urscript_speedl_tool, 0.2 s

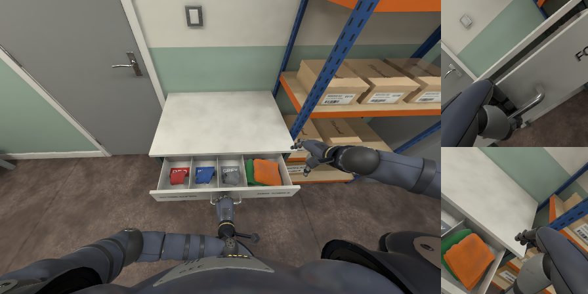R 312 488 318, -2 99 11, -12 -11 99, 96, tips 15 -12 123, 21 106 124, 4 106 125, -12 107 122, -28 101 104. L 33 718 224, -2 87 50, 2 50 -87, 0, tips 15 -41 123, 17 -50 123, 4 -49 122, -13 -50 121, -28 -56 109. Base. Head -5 52. Camera 1431, 0 79 62, 100 0 0

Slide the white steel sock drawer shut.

speedl(in_tool([0.000, 0.000, 0.000, 0.00, 0.00, 0.00]), a=5) # right
rq_move(0) # right
set_thumb([0.000, 0.000, 0.000]) # right
set_index([0.000, 0.000, 0.000]) # right
set_middle([0.000, 0.000, 0.000]) # right
set_ring([0.000, 0.000, 0.000]) # right
set_little([0.000, 0.000, 0.000]) # right
speedl(in_tool([0.000, -0.033, 0.019, 0.00, 0.00, 0.00]), a=5) # left
rq_move(255) # left
set_thumb([0.000, 0.000, 0.000]) # left
set_index([0.000, 0.000, 0.000]) # left
set_middle([0.000, 0.000, 0.000]) # left
set_ring([0.000, 0.000, 0.000]) # left
set_little([0.000, 0.000, 0.000]) # left
set_base([0.000, 0.000, 0.00])
set_head([0.00, 0.00])
